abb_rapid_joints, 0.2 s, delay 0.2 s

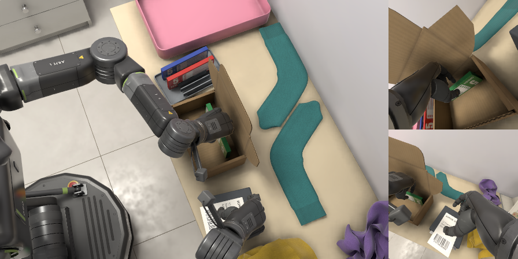R joints 84 43 -53 93 75 -74 42, 603 -151 158, -9 40 -91, 99 17 -2, 40, tips 15 9 125, 15 85 125, 6 43 75, -10 40 66, -21 39 60. L joints 87 15 -74 88 29 -101 64, 620 65 75, 9 26 -96, -98 -14 -13, 8, tips 15 -30 125, 15 -64 125, 6 -43 72, -10 -40 65, -21 -40 59. Torso joints 174. Base. Camera 456 -319 1206, 8 34 -94, 97 -24 0
T_ROB_R: MoveAbsJ [83.9,42.7,-52.8,93.1,74.6,-74.3,42.3], vmax, fine, tool0;
T_ROB_R: g_MoveTo 40.3;
T_ROB_R: Set_thumb [15.4,8.8,124.7];
T_ROB_R: Set_index [15.5,84.8,125.5];
T_ROB_R: Set_middle [6.2,43.4,74.7];
T_ROB_R: Set_ring [-9.6,39.8,66.4];
T_ROB_R: Set_little [-20.7,39.0,59.7];
T_ROB_L: MoveAbsJ [86.8,14.7,-73.6,88.1,28.8,-100.9,64.3], vmax, fine, tool0;
T_ROB_L: g_MoveTo 8.1;
T_ROB_L: Set_thumb [14.7,-30.3,124.7];
T_ROB_L: Set_index [15.2,-63.7,125.4];
T_ROB_L: Set_middle [6.3,-43.2,71.9];
T_ROB_L: Set_ring [-10.1,-40.1,65.4];
T_ROB_L: Set_little [-21.4,-39.6,58.6];
Set_torso [173.8];
Set_base [0.0,0.0,0.0];

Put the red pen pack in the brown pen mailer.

T_ROB_R: MoveAbsJ [83.8,42.6,-52.8,93.1,74.5,-74.2,42.3], vmax, fine, tool0;
T_ROB_R: g_MoveTo 39.9;
T_ROB_R: Set_thumb [15.4,8.7,124.7];
T_ROB_R: Set_index [15.5,84.9,125.5];
T_ROB_R: Set_middle [7.0,43.4,74.1];
T_ROB_R: Set_ring [-9.8,40.2,66.1];
T_ROB_R: Set_little [-21.3,39.0,59.7];
T_ROB_L: MoveAbsJ [86.7,25.8,-70.4,100.4,36.6,-95.6,55.0], vmax, fine, tool0;
T_ROB_L: g_MoveTo 10.3;
T_ROB_L: Set_thumb [14.8,-29.2,124.7];
T_ROB_L: Set_index [15.2,-64.6,125.4];
T_ROB_L: Set_middle [6.3,-43.2,73.9];
T_ROB_L: Set_little [-20.9,-39.6,59.2];
Set_base [0.0,-0.2,0.0];
